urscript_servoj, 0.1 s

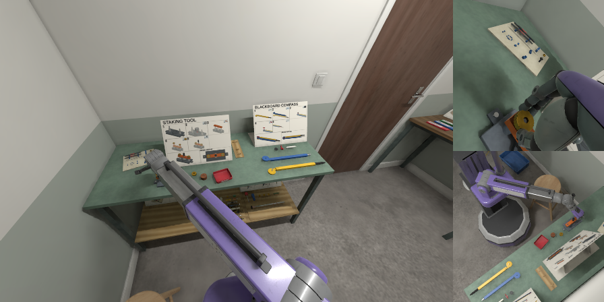R joints -35 92 167 -10 -55 16, 676 433 872, 0 0 -100, 93 38 0, 21, tips 11 29 122, 24 64 123, 9 66 123, -8 28 68, -17 30 59. Torso joints 556. Base. Head -10 41. Camera 39 158 1544, 74 -13 -66, -17 -98 0
servoj([-0.6181, 1.5983, 0.167, -0.1677, -0.9657, 0.2841])
rq_move(198)
set_thumb([0.011, 0.029, 0.122])
set_index([0.024, 0.064, 0.123])
set_middle([0.009, 0.066, 0.123])
set_ring([-0.008, 0.028, 0.068])
set_little([-0.017, 0.030, 0.059])
set_torso([0.556])
set_base([0.000, 0.000, 0.0000])
set_head([-0.1752, 0.7145])

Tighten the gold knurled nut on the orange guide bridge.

servoj([-0.6254, 1.5983, 0.167, -0.2082, -0.9783, 0.3536])
rq_move(240)
set_thumb([0.022, 0.067, 0.102])
set_index([0.021, 0.046, 0.116])
set_middle([0.005, 0.044, 0.113])
set_ring([-0.008, 0.028, 0.065])
set_little([-0.016, 0.031, 0.057])
set_base([0.000, 0.000, 0.0002])
